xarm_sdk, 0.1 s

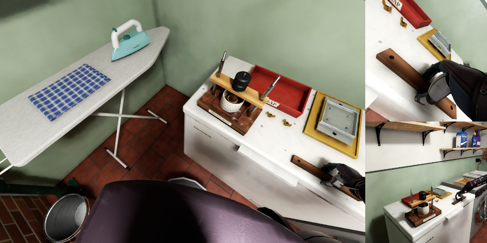R 324 -479 12, 0 0 -100, 94 -35 0, 44, tips 12 10 105, 20 67 105, 5 67 105, -9 34 55, -18 33 50. Base. Head 15 60. Camera 113 15 553, 48 13 -87, 27 -96 0
arm.set_servo_cartesian([323.9, -479.4, 12.1, -180.0, 0.2, 69.3])
arm.set_gripper_position(465)
arm.move_thumb(12.5, 10.5, 104.7)
arm.move_index(19.7, 67.3, 105.4)
arm.move_middle(5.4, 67.1, 105.2)
arm.move_ring(-8.5, 34.1, 55.3)
arm.move_little(-17.8, 32.9, 49.9)
base.move(0.0, 0.0, 0.0)
head.move(15.4, 60.5)

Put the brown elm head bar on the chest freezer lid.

arm.set_servo_cartesian([323.7, -480.1, 16.4, -179.9, 0.3, 69.3])
arm.set_gripper_position(476)
arm.move_thumb(12.5, 9.8, 104.7)
arm.move_index(19.7, 67.0, 105.4)
arm.move_middle(5.4, 67.7, 105.4)
arm.move_ring(-8.9, 34.2, 55.1)
arm.move_little(-17.6, 33.0, 50.1)
base.move(-0.1, 0.0, 0.0)
